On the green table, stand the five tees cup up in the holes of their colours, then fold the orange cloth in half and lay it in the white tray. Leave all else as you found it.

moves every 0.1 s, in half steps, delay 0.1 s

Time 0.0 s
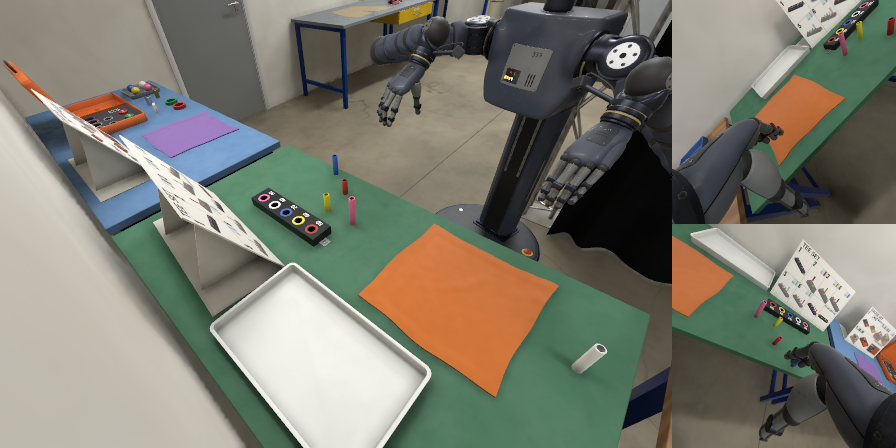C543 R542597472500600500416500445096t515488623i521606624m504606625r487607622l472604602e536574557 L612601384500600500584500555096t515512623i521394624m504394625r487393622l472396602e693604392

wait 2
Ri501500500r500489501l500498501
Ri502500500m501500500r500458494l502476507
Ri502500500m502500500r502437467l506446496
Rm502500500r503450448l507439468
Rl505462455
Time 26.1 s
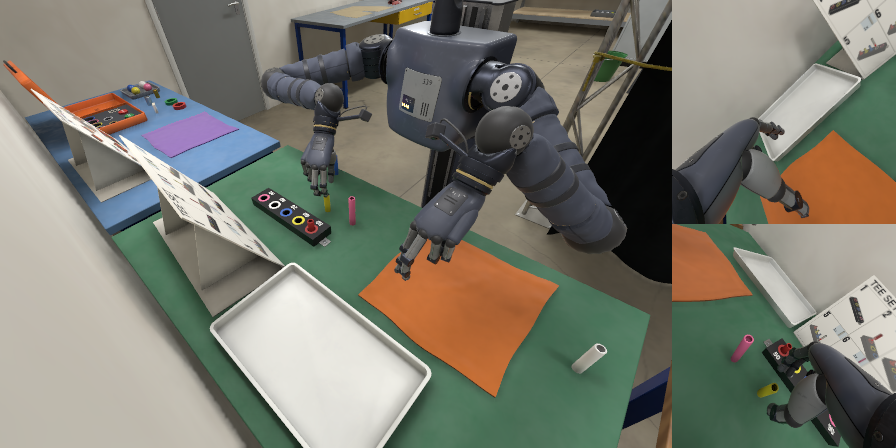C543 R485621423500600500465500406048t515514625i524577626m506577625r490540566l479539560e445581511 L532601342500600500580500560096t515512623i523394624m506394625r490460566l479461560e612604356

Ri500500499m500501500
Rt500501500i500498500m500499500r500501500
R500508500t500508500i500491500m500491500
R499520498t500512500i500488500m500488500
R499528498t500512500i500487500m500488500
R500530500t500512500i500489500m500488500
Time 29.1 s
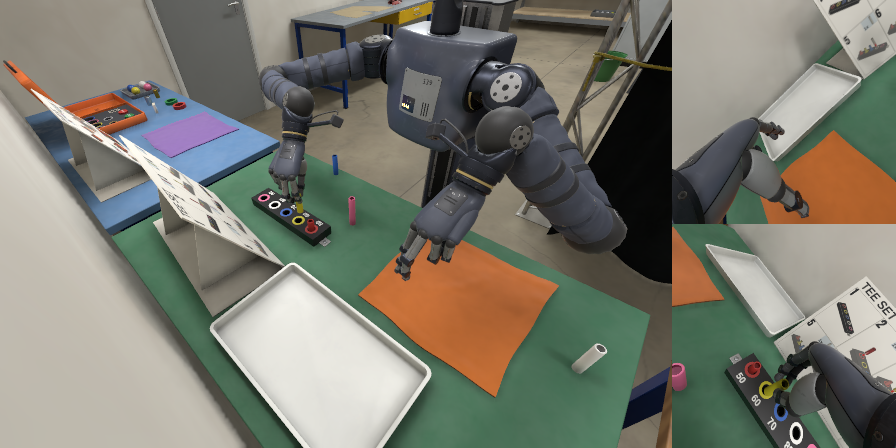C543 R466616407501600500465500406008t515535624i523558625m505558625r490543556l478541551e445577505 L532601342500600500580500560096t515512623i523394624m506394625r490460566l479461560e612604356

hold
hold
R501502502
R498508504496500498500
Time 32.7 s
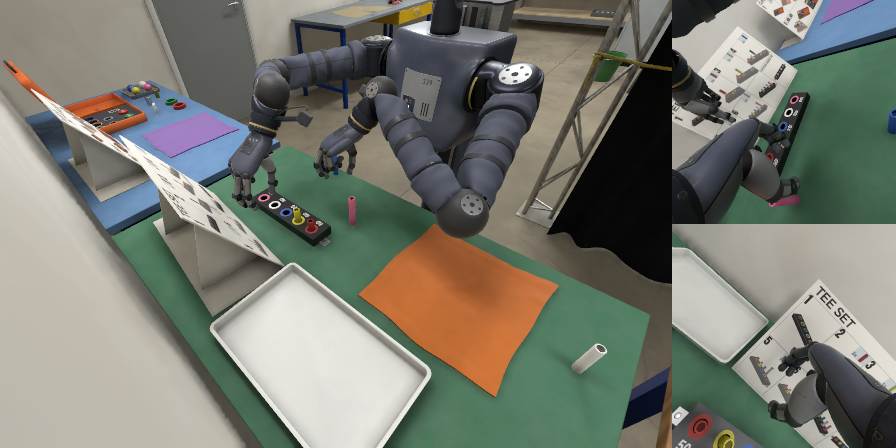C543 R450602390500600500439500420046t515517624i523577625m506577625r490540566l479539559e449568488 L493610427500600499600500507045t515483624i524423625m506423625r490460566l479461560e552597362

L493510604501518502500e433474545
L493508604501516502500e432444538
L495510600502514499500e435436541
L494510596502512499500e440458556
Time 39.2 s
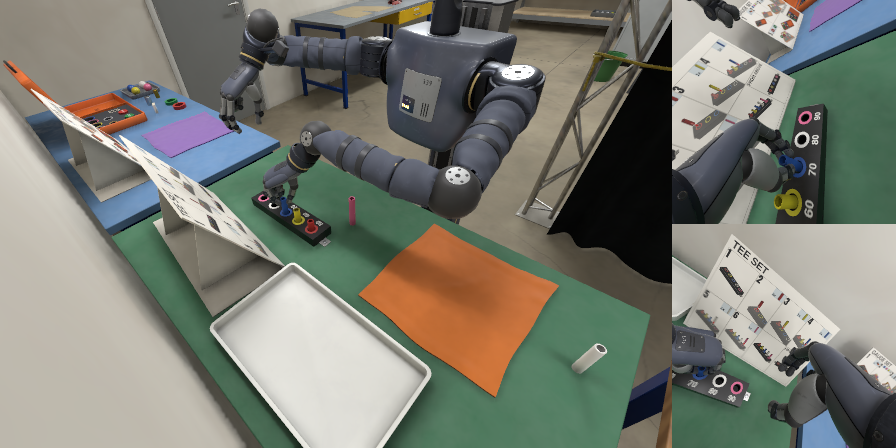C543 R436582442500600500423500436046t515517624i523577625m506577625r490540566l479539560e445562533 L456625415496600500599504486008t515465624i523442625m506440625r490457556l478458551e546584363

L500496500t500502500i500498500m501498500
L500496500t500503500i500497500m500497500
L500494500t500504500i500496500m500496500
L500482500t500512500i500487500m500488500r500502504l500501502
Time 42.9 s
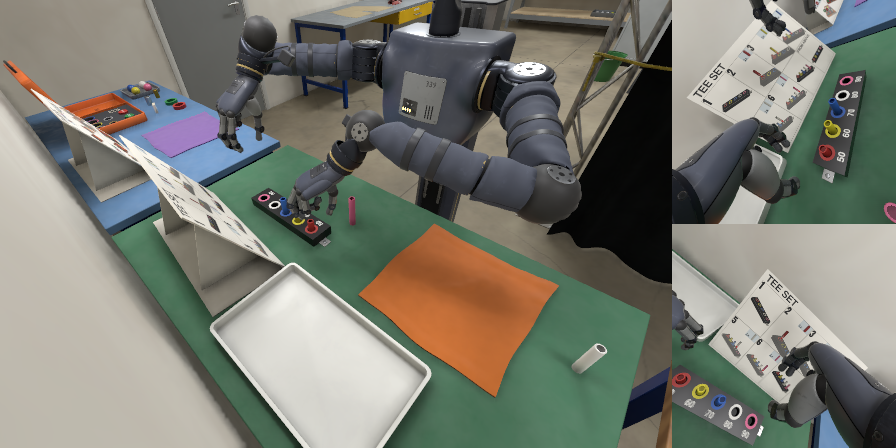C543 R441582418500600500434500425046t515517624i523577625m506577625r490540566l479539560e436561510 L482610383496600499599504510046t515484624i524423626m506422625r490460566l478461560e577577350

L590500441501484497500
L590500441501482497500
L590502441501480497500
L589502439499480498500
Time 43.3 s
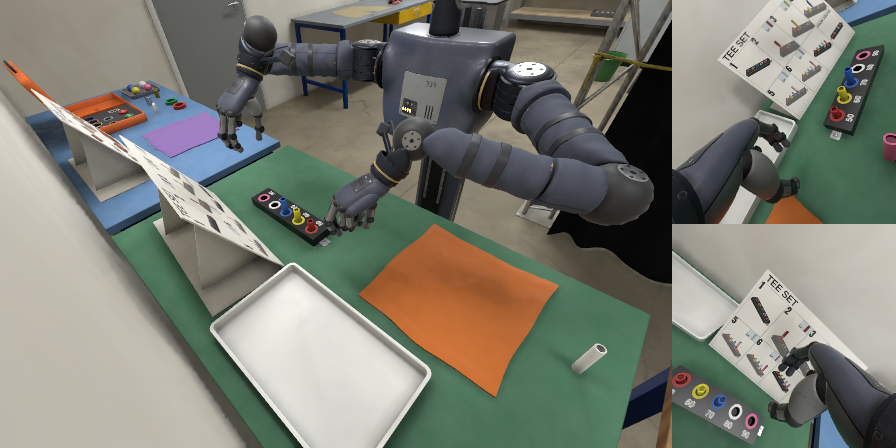C543 R441582418500600500434500425046t515517624i523577625m506577625r490540566l479539560e436561510 L503611370497600499597503523046t515484624i524423626m506422625r490460566l478461560e600576347

L590502441500480500500
L590502441502480499500
L590500441501478497500
L590502441501478497500
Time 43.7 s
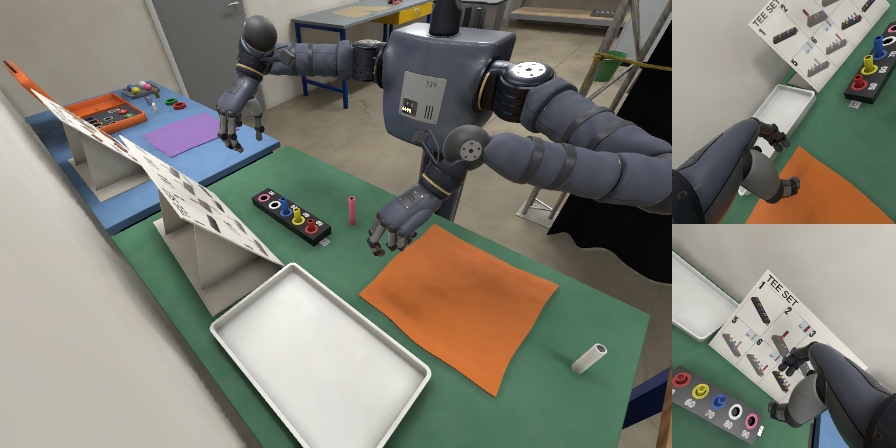C543 R442582418500600500434500425046t515517624i523577625m506577625r490540566l479539560e436561510 L523611357497600499592503538046t515484624i524423626m506422625r490460566l478461560e623575350

L589502439502478499500
L590502441502478499500
L590500441501478497500
L589500439501480497500
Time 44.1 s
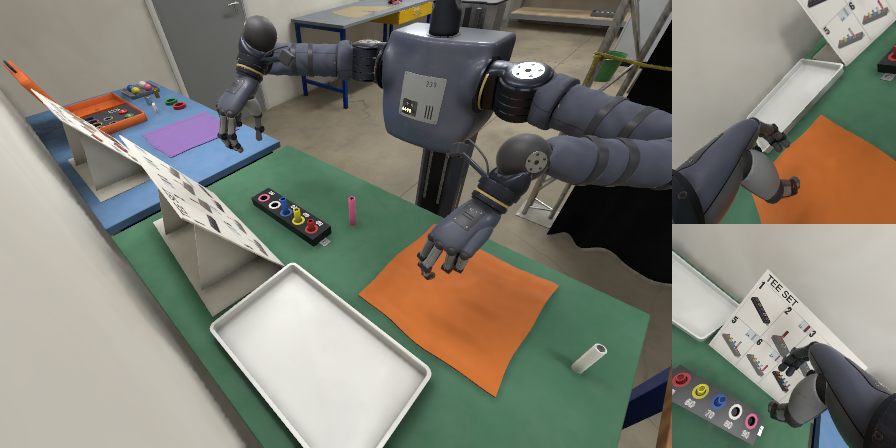C543 R442582418500600500434500425046t515517624i523577625m506577625r490540566l479539560e436561510 L543611343498600500584502554046t515484624i524423626m506422625r490460566l478461560e643571359

L589502439500480500500
L592502439499480498500
L592502439501480497500
L589500439502482499500e540486541
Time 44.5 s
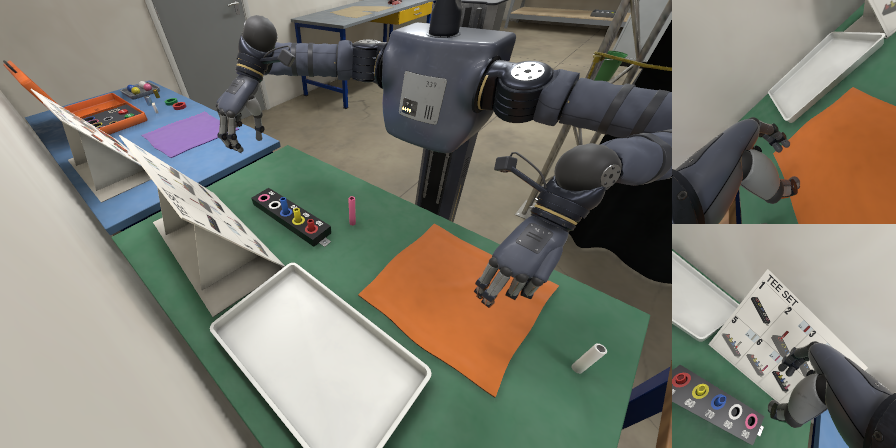C543 R442582418500600500434500425046t515517624i523577625m506577625r490540566l479539560e436561510 L564612330499600499575501566046t515484624i524423626m506422625r490460566l478461560e658566370

L590502441500484500500e532490539
L589502442500484500500
L585502444501486497500
L575506450499488498500
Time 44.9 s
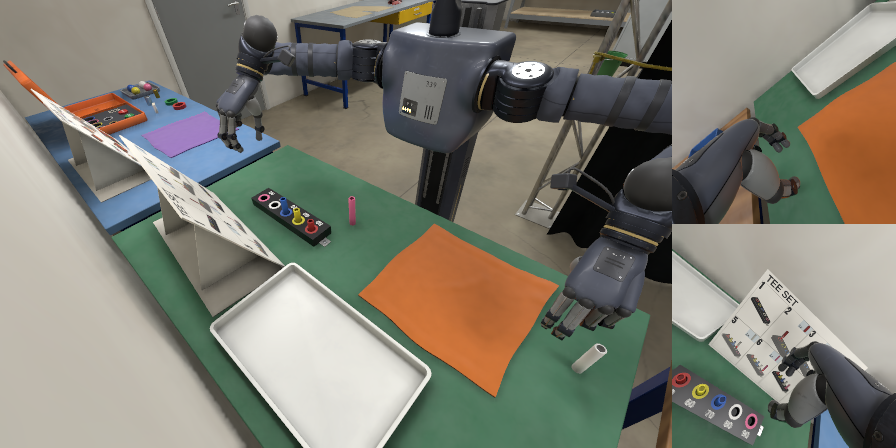C543 R442582418500600500434500425046t515517624i523577625m506577625r490540566l479539560e436561510 L584612316499600500566500575046t515484624i524423626m506422625r490460566l478461560e666563380

L561510459500492500500
L543516471500496500500
L527518483
L512512493499498498500
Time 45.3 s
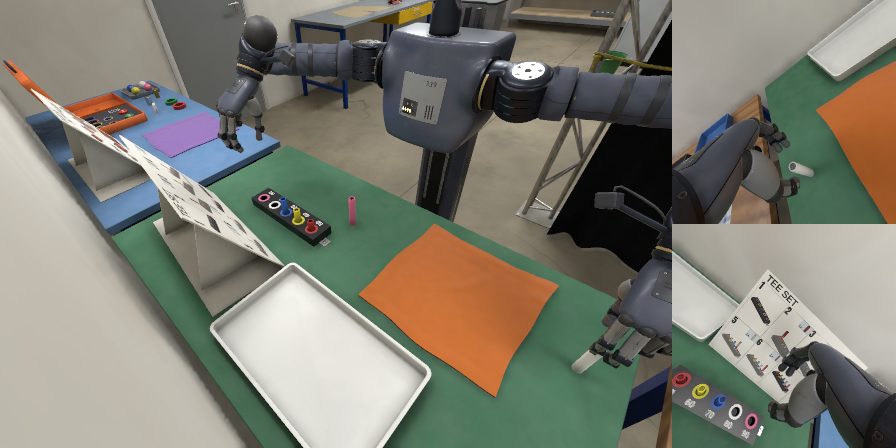C543 R442582418500600500434500425046t515517624i523577625m506577625r490540566l479539560e436561510 L596615308499600500562500578046t515484624i524423626m506422625r490460566l478461560e668562383

hold
hold
hold
L499514503t500496500i500505500m500504500
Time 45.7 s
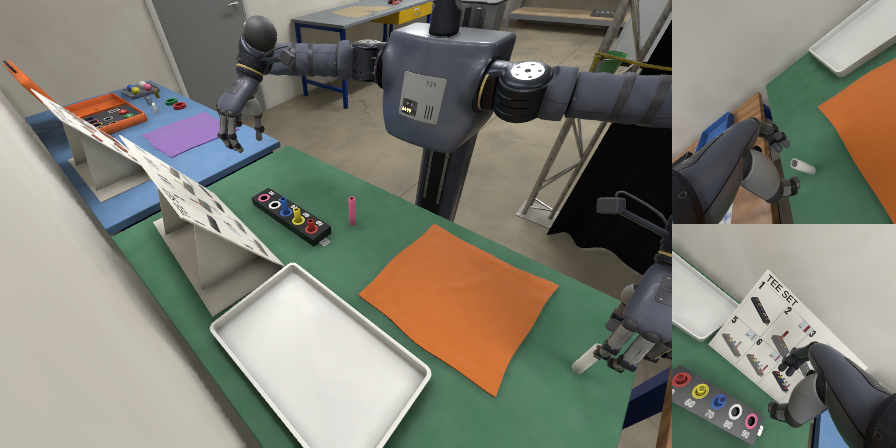C543 R441582418500600500434500425046t515517624i523577625m506577625r490540566l479539560e436561510 L597616308500600500562500579046t515484624i524423626m506422625r490460566l478461560e668562383

L498526504t500488500i500513500m500512500
L498530501i500513500m500512500
L498528501t500490500i500514499m500512500
L500524500t500491500i500507499m500508500
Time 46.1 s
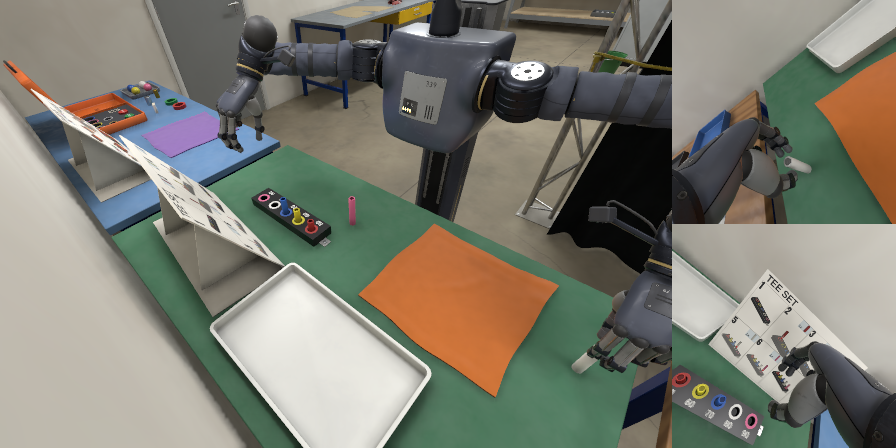C543 R441582418500600500434500425046t515517624i523577625m506577625r490540566l479539560e436561510 L596621308500600500562500579023t515473624i524435626m506434625r490460566l478461560e668562383

L500516500t500492500i500505500
Lt500498500m500504500
L500502500t500499500i500501500m500502499
Lt501492497i499504498m499505497r500500498l501500498
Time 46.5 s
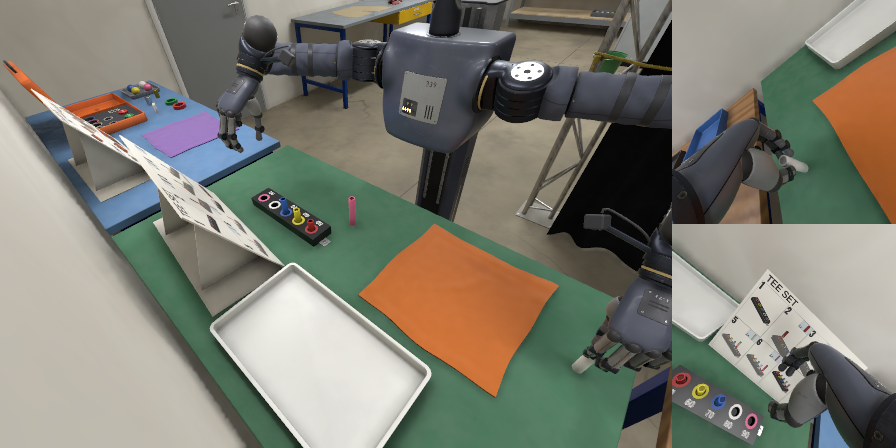C543 R441582418500600500434500425046t515517624i523577625m506577625r490540566l479539560e436561510 L596624308500600500562500579012t515468624i524441626m507440626r490460566l478461560e667562382

Lt502484494i498507497m499508496r500500497
Lt502482493i498507497m499508496r500500497l501499497
Lt501483494i498508497m500509497r500500497
Li499509497r500500497l501500497
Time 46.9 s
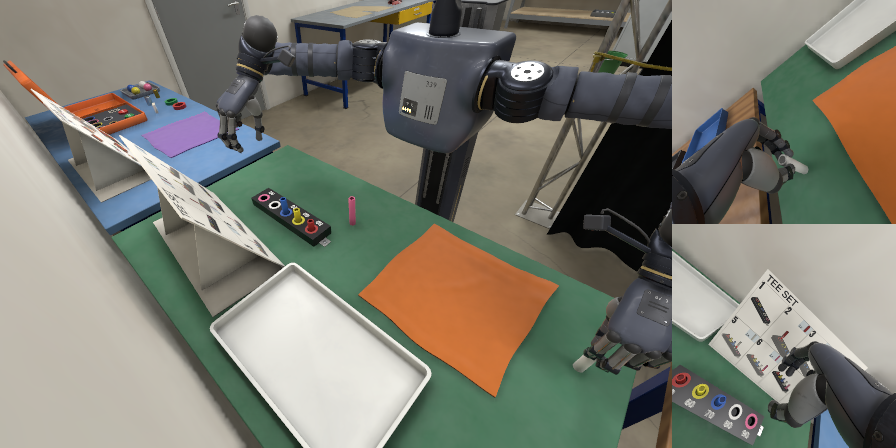C543 R441582418500600500434500425046t515517624i523577625m506577625r490540566l479539560e436561510 L596624308500600500562500579008t516464623i523442625m506441625r490460563l479461557e667562382

Lt500490497i499506498m500506498r500500497l500500498
Lr500500497l500500498
Lr500499497l500500498
R498500501 L500496500l500499498
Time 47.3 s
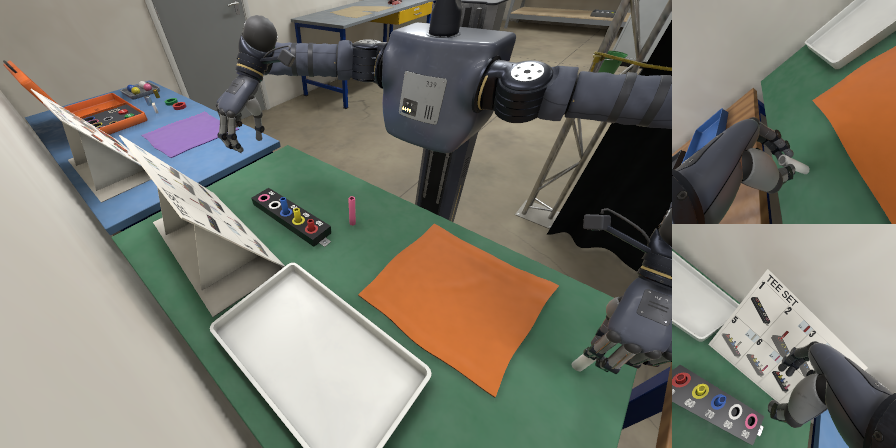C543 R441582418500600500434500425046t515517624i523577625m506577625r490540566l479539560e436561510 L596624308500600500562500579008t516465624i523442625m506441625r490460559l479460554e667562382

R482500502500502500500 L501480502
R466500503 L499462503r500499498l500499498
R449500506500506500500 L493444507500502500500e502504503
R436500507500508500500 L484432512e500506500
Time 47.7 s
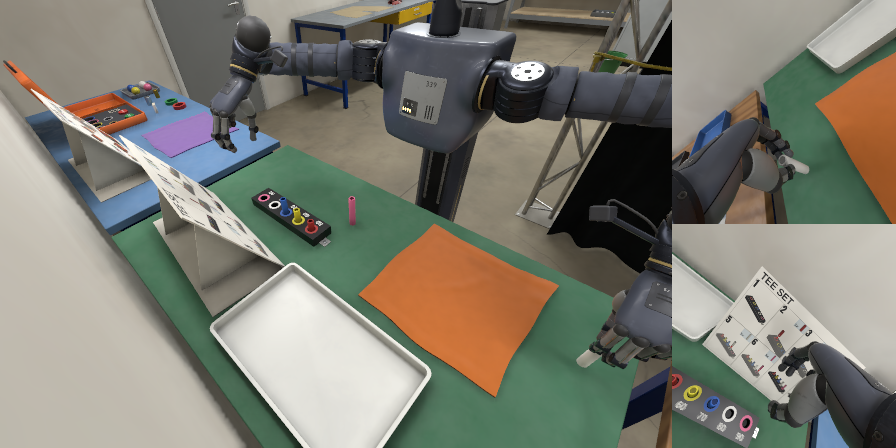C543 R436582419500600500433500426046t515517624i523577625m506577625r490540566l479539560e436562511 L596618308500600500562500579008t515465624i523442625m506441625r490459557l478459552e668561383

R426502507500510500500 L463432528500504500500t499489496r499498499l500499499e497506495
R419502506500512500500 L442440544500506500500
R423502506500512500500 L427460556500508500500t500488496m500507497
R435500506501508502500 L418480561503508501500t500486496i499507498
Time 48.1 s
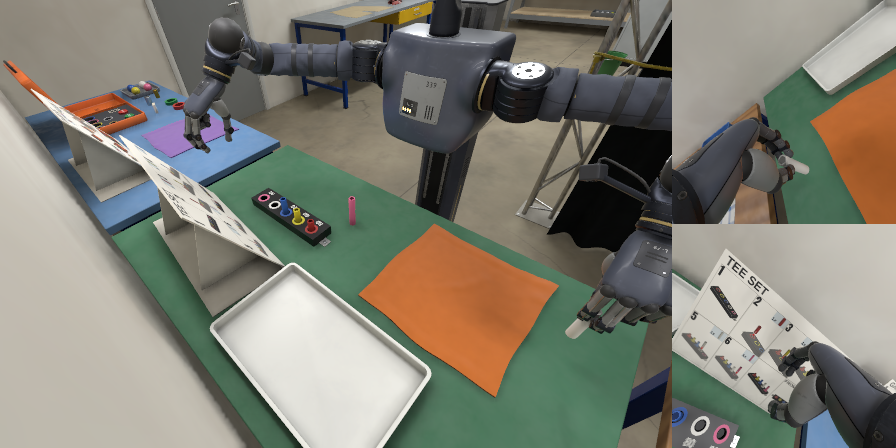C543 R420582420501600500427500432046t515517624i523577625m506577625r490540566l479539560e436563513 L586604316500600499565501576008t515465623i523443625m506441625r490457556l478458551e667563382

R451500505501506502500 L416494565502508499500t501484495i499508497m500508496
R466500503 L416496565500508500500t501484494m500509496
R484500501 L416496565501510502500
R496500500 L416496565501510502500
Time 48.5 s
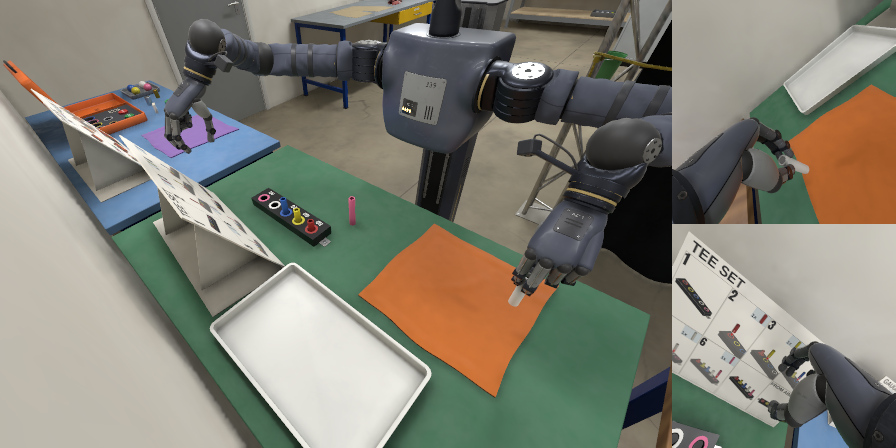C543 R410582421500600501424501435046t515517624i523577625m506577625r490540566l479539560e436563512 L568603330500600500569500572008t515465624i524443625m506441625r490457556l478458551e662565375

L416496565500510500500
L416496565500512500500
L414494566500512500500e424512444
L416494565500510500500e414508446
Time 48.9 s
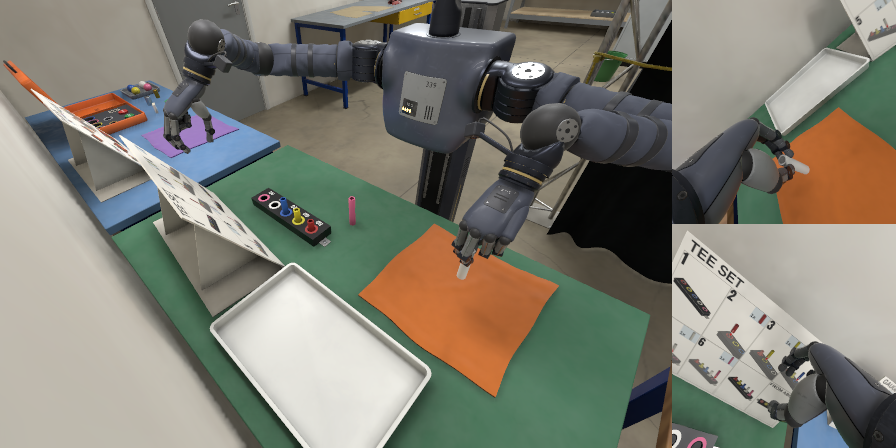C543 R410582421500600501424500435046t515517624i523577625m506577625r490540566l479539560e436563512 L549602345500600500575500566007t515465623i524443625m506441625r490457556l478458551e649569363

L416496565500512500500
L416496565501512502500
L415494563501512502500
L416496565500512500500
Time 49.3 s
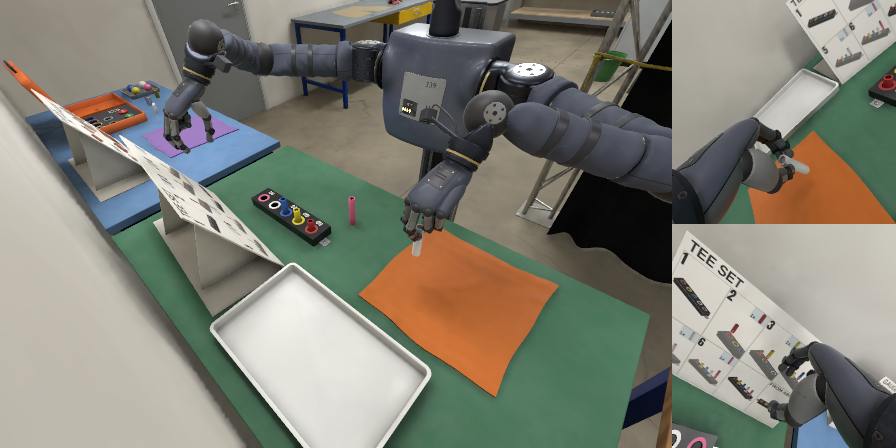C543 R410582421500600500424500435046t515517624i523577625m506577625r490540566l479539560e436563512 L530601359499600500581500559007t515465623i524443625m506441625r490457556l478458551e628571352

L414496566500512500500
L414494566500512500500e385496487
L416494565500512500500e391488496
L419496566500510500500
